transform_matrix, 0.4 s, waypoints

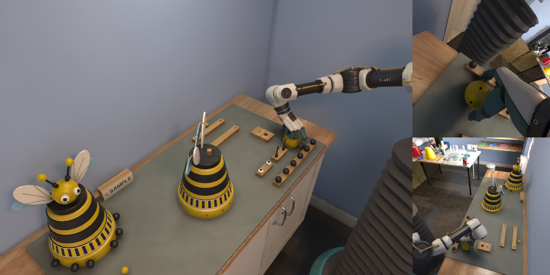R 273 -486 52, 0 0 -100, -47 88 0, 89, tips 15 -6 124, 24 99 126, 6 98 126, -10 40 66, -21 39 59. Base. Camera 975 398 928, -25 -73 -63, -95 32 -1
matrix: -0.882 -0.471 -0.003 0.273 -0.471 0.882 -0.001 -0.486 0.003 0.001 -1.000 0.052; gripper: 0.089; thumb: 0.015 -0.006 0.124; index: 0.024 0.099 0.126; middle: 0.006 0.098 0.126; ring: -0.010 0.040 0.066; little: -0.021 0.039 0.059
base: 0.000 0.000 0.000

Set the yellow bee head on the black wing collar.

matrix: -0.882 -0.471 0.008 0.273 -0.471 0.882 -0.002 -0.487 -0.006 -0.005 -1.000 0.049; gripper: 0.076; thumb: 0.015 0.004 0.124; index: 0.024 0.091 0.126; middle: 0.006 0.090 0.126; little: -0.022 0.039 0.059
base: 0.000 0.000 -0.001
